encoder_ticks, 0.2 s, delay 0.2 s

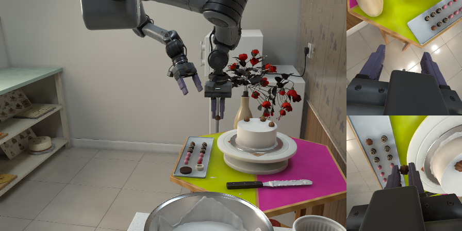R joints 76 34 -109 111 -69 -20 90, 364 -145 153, 0 0 -100, 97 -25 0, 18. L joints 5 60 -51 132 -30 -35 49, 299 110 183, 32 -53 -78, -85 -52 0, 70. Torso joints 643. Base. Camera 150 -1261 553, 4 94 -33, 100 -5 -3
2910,2431,811,3306,1268,1815,3066,18,2106,2726,1470,3552,1701,1648,2607,70,643,0,0,2048

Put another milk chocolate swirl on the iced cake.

2986,2531,826,3268,1253,1911,2937,16,2106,2726,1470,3552,1701,1648,2607,70,643,0,0,2048
